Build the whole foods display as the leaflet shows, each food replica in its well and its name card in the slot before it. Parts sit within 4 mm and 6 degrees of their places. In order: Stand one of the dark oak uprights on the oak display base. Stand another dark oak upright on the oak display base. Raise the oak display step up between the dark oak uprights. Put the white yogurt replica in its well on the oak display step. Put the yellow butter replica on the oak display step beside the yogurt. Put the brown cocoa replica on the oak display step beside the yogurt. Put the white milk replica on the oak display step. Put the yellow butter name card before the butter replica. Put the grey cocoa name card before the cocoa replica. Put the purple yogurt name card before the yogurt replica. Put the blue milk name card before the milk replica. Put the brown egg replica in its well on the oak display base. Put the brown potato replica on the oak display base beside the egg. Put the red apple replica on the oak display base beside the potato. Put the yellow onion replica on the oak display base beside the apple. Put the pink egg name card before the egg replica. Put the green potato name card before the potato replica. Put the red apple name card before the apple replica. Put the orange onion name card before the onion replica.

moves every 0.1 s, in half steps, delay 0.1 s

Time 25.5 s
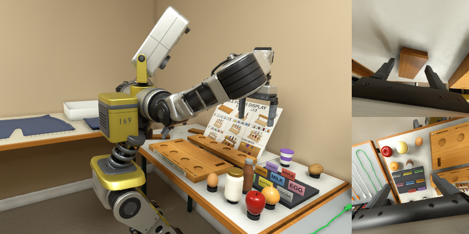C514 R570546435500600500445500584110e537504372 L480612579450586494513500401080e444531595

hold
hold
L500500500500500500460
L500500500500500500460
L500500500500500500460
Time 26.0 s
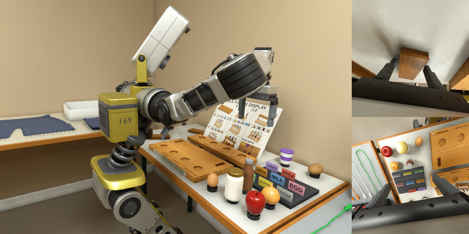C514 R570546435500600500445500584110e537504372 L480612580450587494513500401057e444531595

L500500500500500500490
L500500500500500500490
L500500500500500500490
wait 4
L504474495
L509448486501500498500
L524432470501506492500
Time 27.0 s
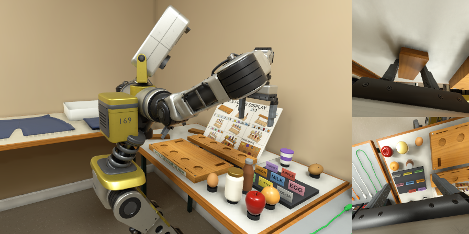C514 R570546435500600500445500584110e537504372 L480611579450587494513500401055e444531595

L535434453502512484500
L541442447501518475500
L543450448500522470500
L543458448499522470500e504476495
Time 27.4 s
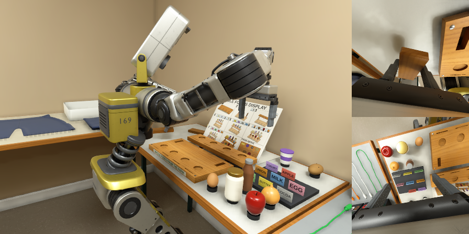C514 R570546435500600500445500584110e537504372 L486597571461592498505500400055e443525594

L546460447499522470500e508476495
L546464445497522469500e508478495
L547466443495524468500
L548472441494524470500
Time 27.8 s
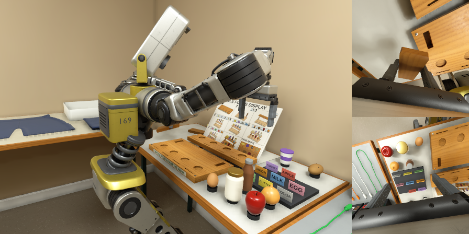C514 R570546435500600500445500584110e537504372 L496589559483598503489501401055e444521593

L549474437494522470500
L550478435492522471500
L549482433490522471500
L549488433488522470500e523496496
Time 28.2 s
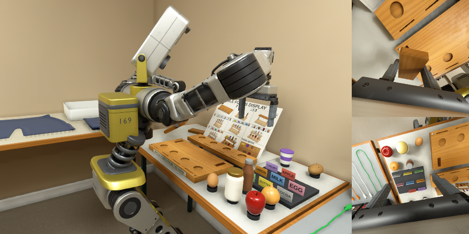C514 R570546435500600500445500584110e537504372 L506583546505600499472501404055e449518592

L549490433488522470500
L549492433487524472500
L549496431485524473500
L549496431483522472500
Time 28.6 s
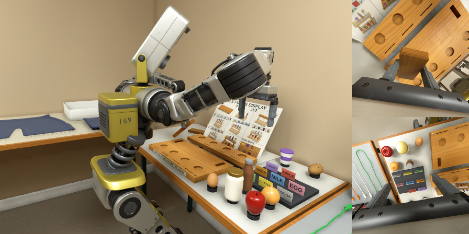C514 R570546435500600500445500584110e537504372 L517581532525596488456501410055e455518591

L549496431483522472500e535516492
L547496430482522474500e535516492
L547496430482522474500e538522491
L547496430479522475500e538530491
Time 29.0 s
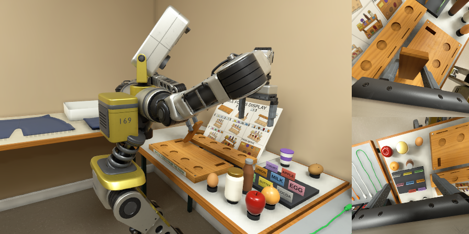C514 R570546435500600500445500584110e537504372 L527580517540587471442500419055e462522590

L546496430479522477500e538534491
L546496430477522476500e536538490
L546494430477522476500e540540483
L544494429476522478500e541538481
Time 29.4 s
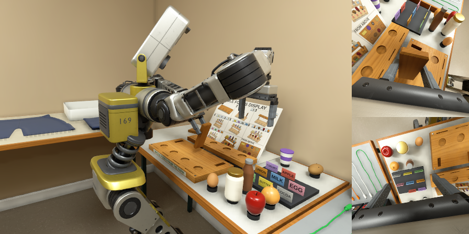C514 R570546435500600500445500584110e537504372 L537579502548574452429500429055e471529588

L544496429475522480500
L547504426477520483500
L549510426480518486500
L540526440488512491500
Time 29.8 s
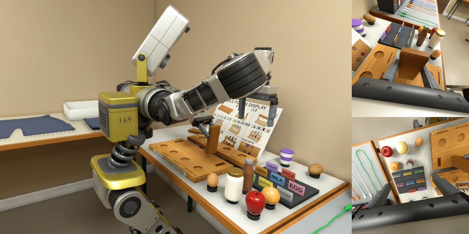C514 R570546435500600500445500584110e537504372 L547578486548556433419500442055e480537582

L527540463495504496500
L513530483
L504512495
hold
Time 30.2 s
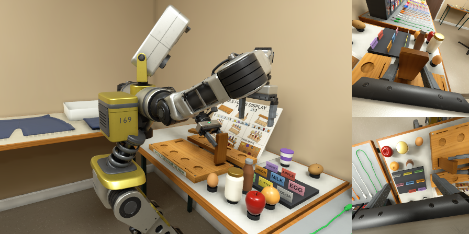C514 R570546435500600500445500584110e537504372 L553584477546550427416500446055e488545576

hold
L501504503
L500506504501500498500
L500512504
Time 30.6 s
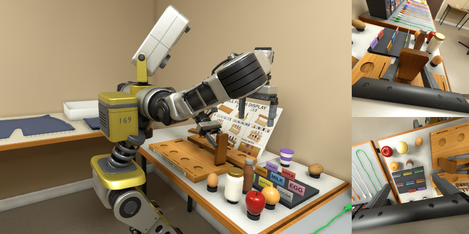C514 R570546435500600500445500584110e537504372 L553585477546550427416500446055e488545576

L499516502
L502518501
L500520500e500508500
L500518500e500508500
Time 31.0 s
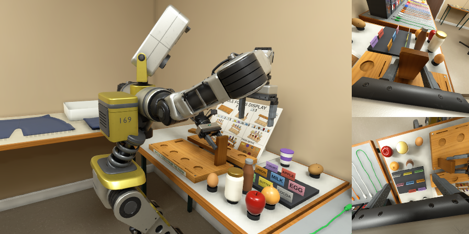C514 R570546435500600500445500584110e537504372 L553588477547550427416501446055e487548576

L500516500e501508498
L500510500e500504500
hold
hold
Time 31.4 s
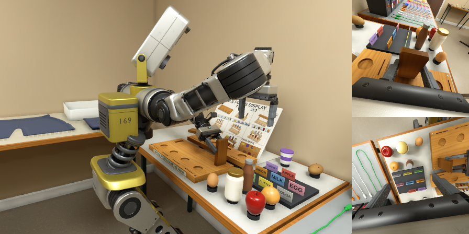C514 R570546435500600500445500584110e537504372 L553591477547550427416501446055e487549576

hold
L499504502500498500521
hold
hold
hold
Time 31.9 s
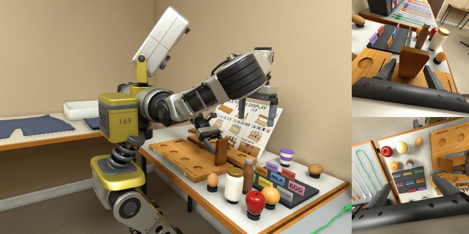C514 R570546435500600500445500584110e537504372 L553591477548550428416501446076e487550576

hold
hold
L489486517500500500504
L478476537
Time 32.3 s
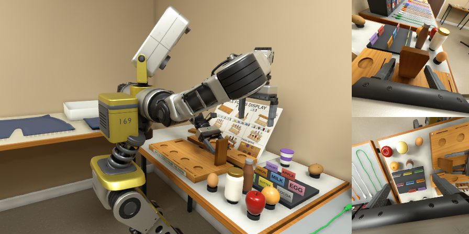C514 R570546435500600500445500584110e537504372 L553591477548550428416501446076e487550576

L473476554e460452538
L475484566501500503500e453448540
L480492587505498504500e440462541
L482500604509494505500e427484541
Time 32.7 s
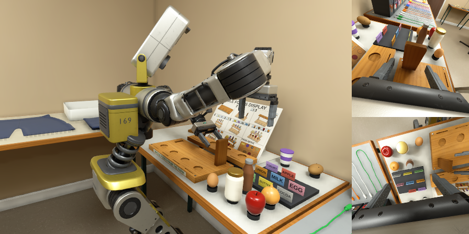C514 R570546435500600500445500584110e537504372 L548587488547550428416501445080e479542583

L486504612511492506500e419498540
L485506614510490508500e422502531
L485510614511490511500
L487510615512490509500
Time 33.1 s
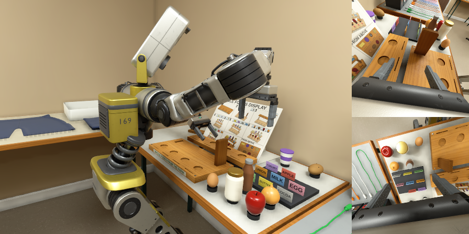C514 R570546435500600500445500584110e537504372 L544587511549557434420501441080e463540591

L487510615512490509500
L487510615511490511500
L487510615511490511500
L487510615511490511500
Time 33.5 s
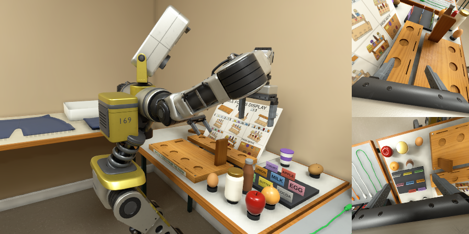C514 R570546435500600500445500584110e537504372 L541589536549566443424500435080e449540595

L487508615511490511500
L485508614511488511500
L484508616511488511500e478486502
L487508615511490511500
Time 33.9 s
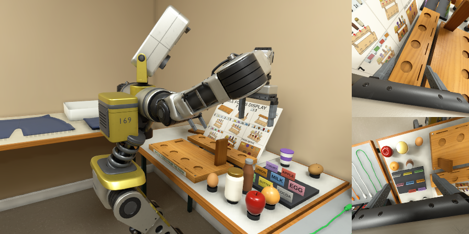C514 R570546435500600500445500584110e537504372 L538591560548573452429500429080e441539595

L487508615511490511500
L485510614511490511500
L484512616510490512500
L487512615510490512500
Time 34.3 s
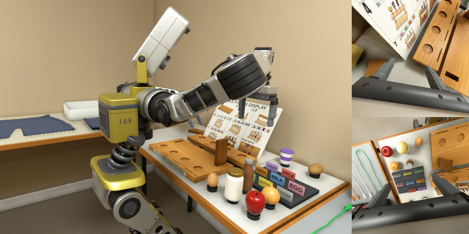C514 R570546435500600500445500584110e537504372 L535593584545580461435500424080e439538595

L490516614509490510500
L490524607507490509500
L495538588506494507500
L501544565
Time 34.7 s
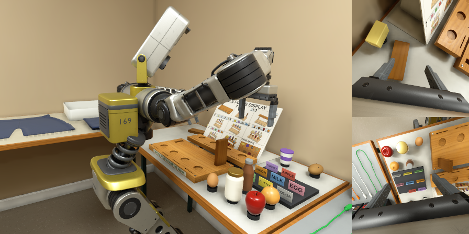C514 R570546435500600500445500584110e537504372 L532596608541586469440500420080e445539595

L504532534
L502512511
hold
hold
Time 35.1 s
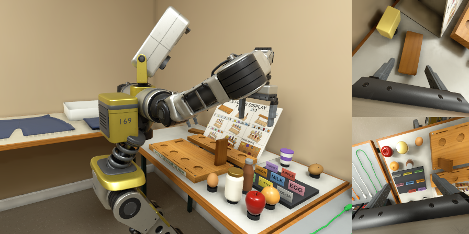C514 R570546435500600500445500584110e537504372 L532603617540587470441500419080e451542594

L511520493500498500500
L521540489
L525548484e528518493
L520542486e524514494
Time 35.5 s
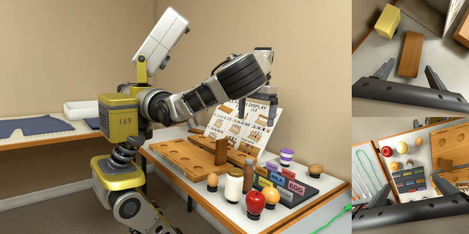C514 R570546435500600500445500584110e537504372 L535607616541587471442500419080e453544594

L512526492e515506495
L503510497e505502498
hold
hold
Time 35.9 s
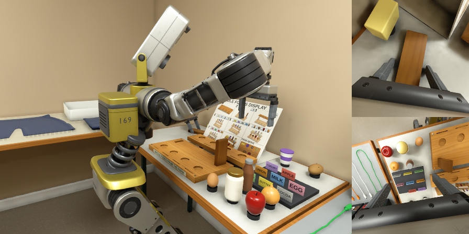C514 R570546435500600500445500584110e537504372 L537612614541587471442500419080e456546593

L500500500500500500460
L500500500500500500460
L500500500500500500460
L500500500500500500490
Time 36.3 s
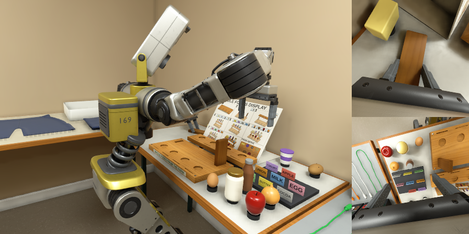C514 R570546435500600500445500584110e537504372 L537612614541587471442500419055e456546593

L500500500500500500490
L500500500500500500490
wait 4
L499472497
L496446494499496502500
L492438488504486508500
L489450483508474514500
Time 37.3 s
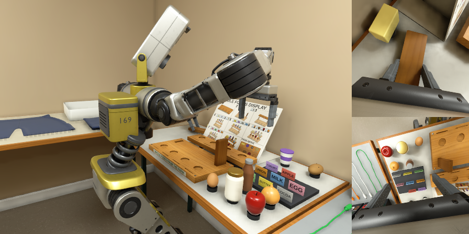C514 R570546435500600500445500584110e537504372 L537607613541587471443500418055e454543593

L489462485509468516500
L488472487507466515500
L490476488506466517500
L490476488506466517500
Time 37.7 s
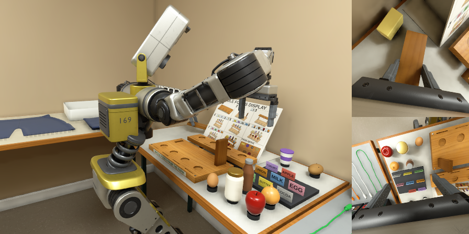C514 R570546435500600500445500584110e537504372 L535599610536592485461500408055e448535595

L488476487504466518500
L486478486503466520500
L487478484501466520500
L487478482501466520500
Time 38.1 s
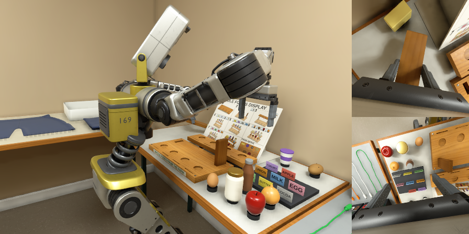C514 R570546435500600500445500584110e537504372 L532594608525597496485500401055e449529594

L485478482499466519500
L485480482499466519500e518474492
L484480479497466518500
L485480477497468520500
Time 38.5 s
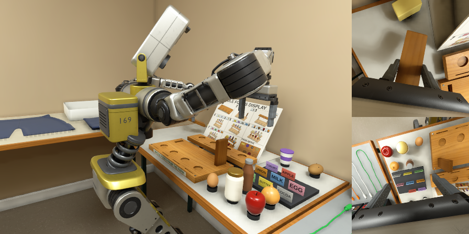C514 R570546435500600500445500584110e537504372 L529589604511599501510500401055e452525593

L485482477495468519500
L485482477495466519500
L484482475494466517500
L483484472492466516500
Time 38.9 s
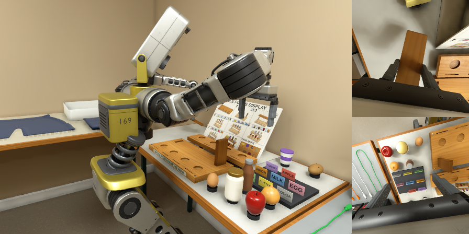C514 R570546435500600500445500584110e537504372 L526585599497600499534500406055e456521592

L483486470489466517500
L485488471489466517500
L485490471490468515500
L484490468488468515500
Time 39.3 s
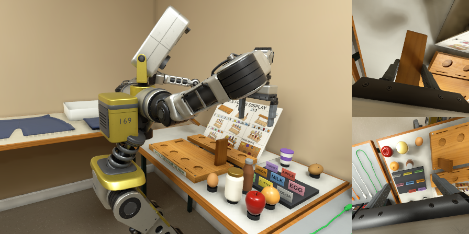C514 R570546435500600500445500584110e537504372 L522582593486599490557500418055e459520591

L484492468486466514500
L486494469486466514500
L486494469484466513500
L487496467485468511500e489498502
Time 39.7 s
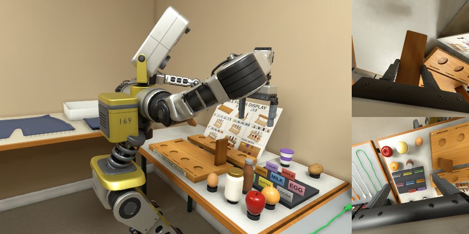C514 R570546435500600500445500584110e537504372 L519581586480595477575500434055e459520591

L485498467483468511500
L487496465483466511500
L487498467482466508500
L489498468483466506500
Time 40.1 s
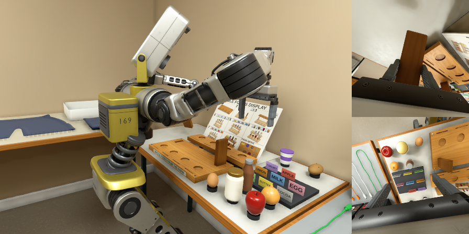C514 R570546435500600500445500584110e537504372 L516580579480590461589500455055e456521591

L489498468483466506500
L491496467481468506500
L491496467482468504500
L490496469480466503500
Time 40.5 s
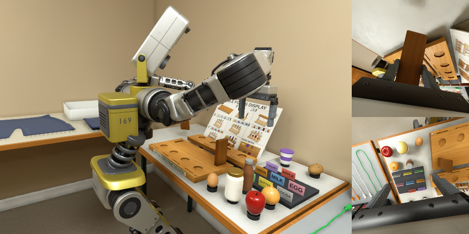C514 R570546435500600500445500584110e537504372 L514580572488583445598500478055e450523593

L490496469480466501500
L492496469480466501500
L492496469481466499500
L494496470482466497500
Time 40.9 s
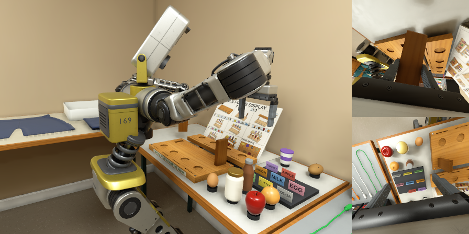C514 R570546435500600500445500584110e537504372 L512579565502574433600500503055e440526595

L493496472480468497500
L493496472481468495500
L493496472481466495500
L492496471483466494500
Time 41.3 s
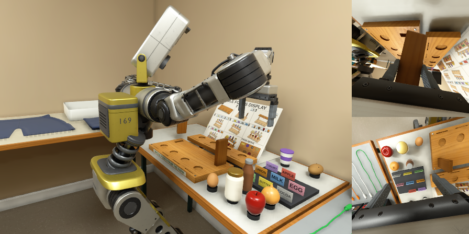C514 R570546435500600500445500584110e537504372 L511578559521564426596500527055e428530594

L490500469481466493500
L490506464484468492500
L487526467489478494500
L487540472495490496500
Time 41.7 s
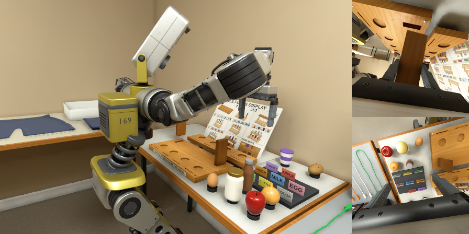C514 R570546435500600500445500584110e537504372 L509578552543552427586500551055e415534591

L493530485
L498512495
hold
hold
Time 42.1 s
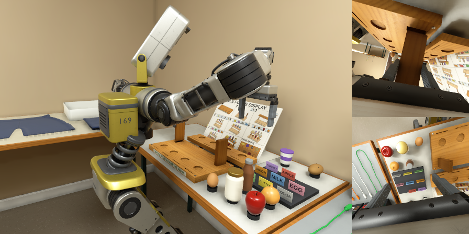C514 R570546435500600500445500584110e537504372 L507584548547550427584500555055e412536590

L497502501497500501500
L495506502
L497512503
L499516502
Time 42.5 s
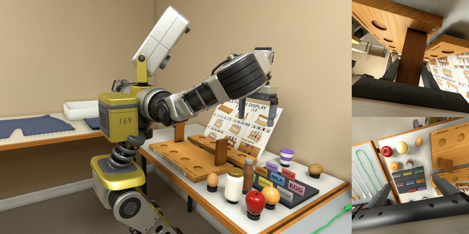C514 R570546435500600500445500584110e537504372 L507585549547549427584501554055e412537590

L500518500
L500518500
L500518500
L500518500
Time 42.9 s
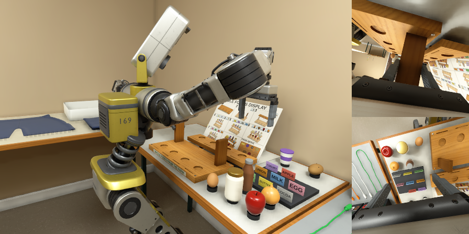C514 R570546435500600500445500584110e537504372 L507588549547549427584501554055e413537591

L500512500
hold
hold
L500502500500502500521
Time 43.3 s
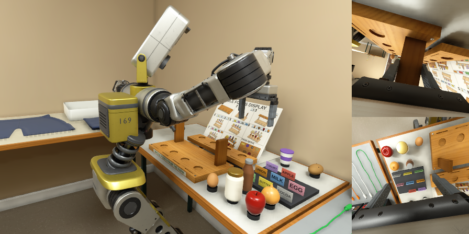C514 R570546435500600500445500584110e537504372 L507591549547549427584501554055e414537591

hold
hold
hold
hold
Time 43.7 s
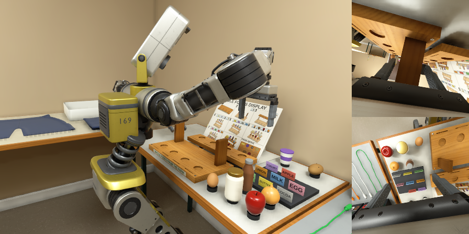C514 R570546435500600500445500584110e537504372 L507591549546549426584501554076e414538591

hold
L489488519500500500534
L478472535
L484458532502504501500
